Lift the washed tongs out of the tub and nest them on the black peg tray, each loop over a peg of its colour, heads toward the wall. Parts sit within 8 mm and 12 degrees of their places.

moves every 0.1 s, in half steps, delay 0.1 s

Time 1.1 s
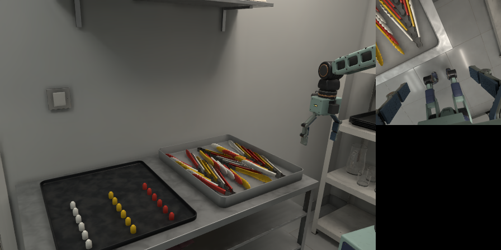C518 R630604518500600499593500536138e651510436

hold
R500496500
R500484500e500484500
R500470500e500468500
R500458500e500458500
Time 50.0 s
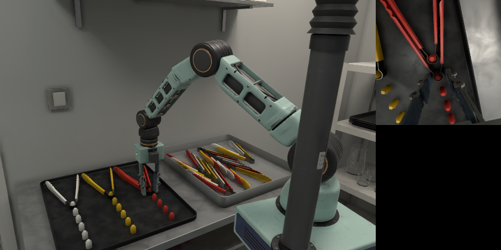C518 R467647498500600500587500550050e515519453

hold
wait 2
R500482500
R502460501
R512438507
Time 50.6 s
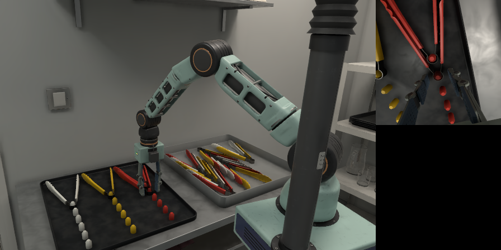C518 R467645498500600500587500550050e516517452

R527430517
R553440536
R578458550
R591480559
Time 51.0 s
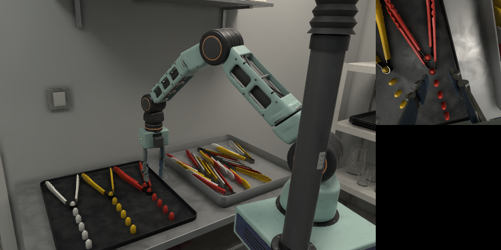C518 R478631505500600500586500550050e525509452

R594494561500498500500
R596500563
R595500564
R593500563
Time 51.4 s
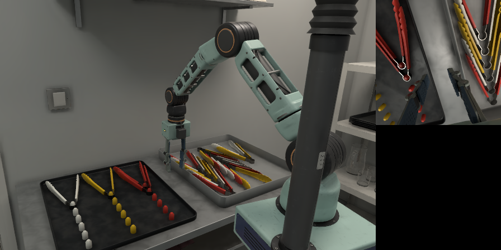C518 R495630517500600500586500551050e535506459

R593500563501498498500
R593500560
R596500563
R594500561
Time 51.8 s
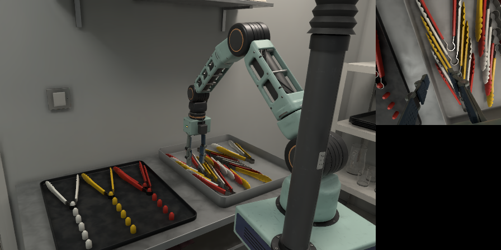C518 R516630530500600500585500552050e545507466

R594500561
R594500561500498500500
R593500563
R594500561
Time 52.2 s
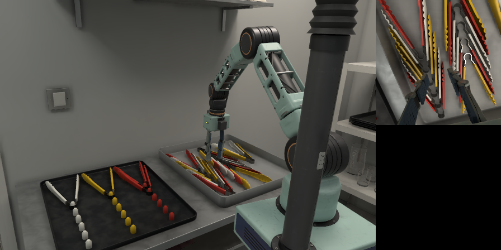C518 R536630544500600500585500553050e554511474

R596500563
R596500563
R596500563501498498500
R594502561
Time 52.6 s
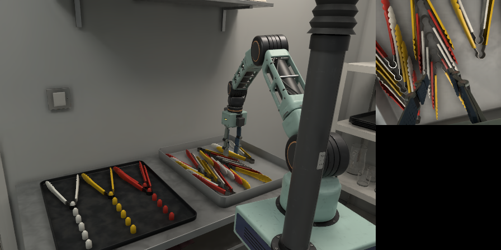C518 R557630558500600500585500553050e564518482

R590506560
R581514553
R567520544
R549526532
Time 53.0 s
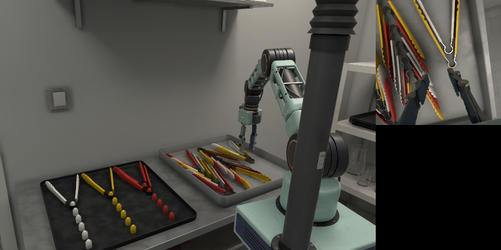C518 R575632570500600500584500554050e574529490

R528526520
R511516509
hold
hold
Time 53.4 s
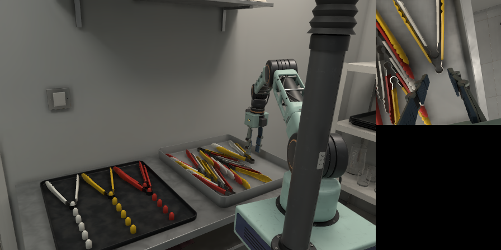C518 R581636574500600500584500554050e576533492

R500500500500498500500
R500500500
hold
R500504500
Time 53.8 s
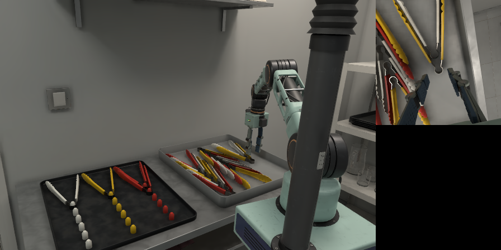C518 R581636574500600500584500554050e576533492

R500528500500502500500
R502554501
R502558501
R500546503
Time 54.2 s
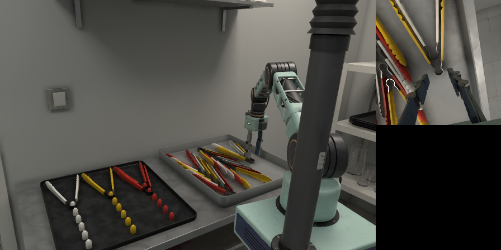C518 R581644574500600500584500554050e576538494

R499524502
hold
hold
hold
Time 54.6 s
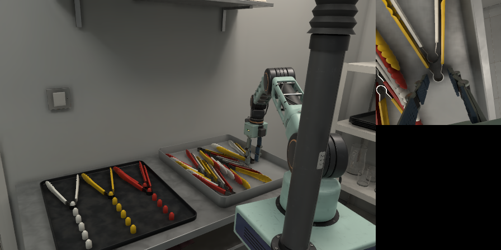C518 R581648574500600500584500554050e576540495

R500500500500500500460
R500500500500500500460
R500500500500500500460
R500500500500500500464
